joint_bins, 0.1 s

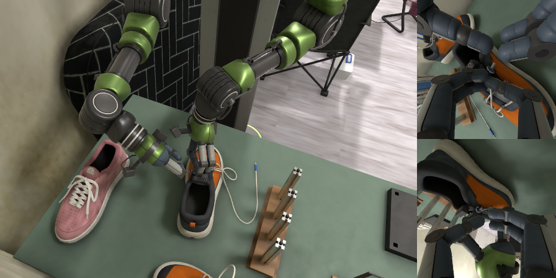R joints -2 3 88 59 -76 133, 471 -50 138, -24 48 -84, -63 -73 -24, 5, tips 0 -12 129, 12 11 130, -12 11 131. L joints -37 -6 98 8 -76 66, 466 -2 109, 67 11 -73, -57 -57 -60, 0, tips 0 5 129, 12 -7 132, -12 -4 131. Torso joints 773. Base. Camera 810 71 790, -55 -8 -83, -22 98 4

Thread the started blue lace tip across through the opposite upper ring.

128 128 128 128 128 128 11 128 128 128 128 128 128 128 128 128 131 126 129 133 131 118 0 128 128 128 128 128 128 128 128 128 128 128 128 128
